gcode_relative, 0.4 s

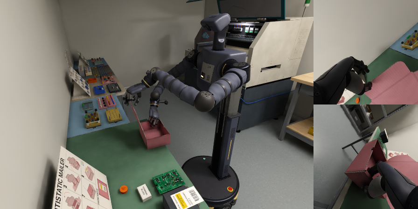R 492 -86 899, 42 -4 -91, 2 100 -3, 4, tips 12 33 123, 22 51 123, 6 51 121, -10 43 56, -22 42 51. L 642 45 1173, 26 -3 -97, -96 10 -26, 28, tips 15 -25 124, 24 -68 125, 6 -69 125, -10 -40 66, -21 -39 60. Base. Camera 790 947 1613, -28 -85 -45, -94 34 -5

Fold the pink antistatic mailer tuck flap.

T1 G91 G1 X0.0 Y0.0 Z0.0 A0.0 B0.0 C0.0 S0.0
T2 G91 G1 X-9.7 Y1.7 Z-28.1 A0.0 B-0.1 C0.2 S18.1
T2 M100 (thumb) 0.2 -3.4 0.0
T2 M100 (index) 0.0 6.5 0.1
T2 M100 (middle) 0.0 5.6 0.0
